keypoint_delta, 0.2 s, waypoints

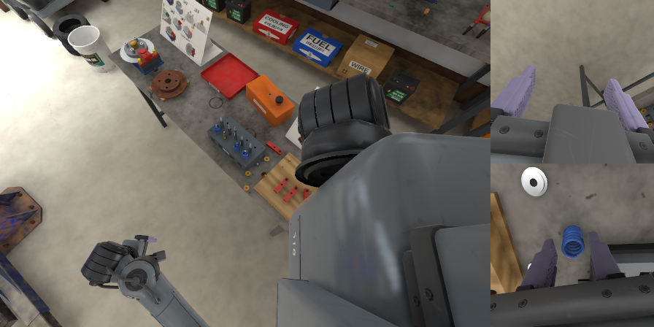R 464 974 150, 0 100 1, 80 0 -59, 44. L -301 718 -23, 0 100 0, 9 0 100, 94. Base. Head -85 68. Camera 1019, 0 93 38, 100 0 0

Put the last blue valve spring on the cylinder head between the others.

R500500500536500474466500525 L500500500 B500500500
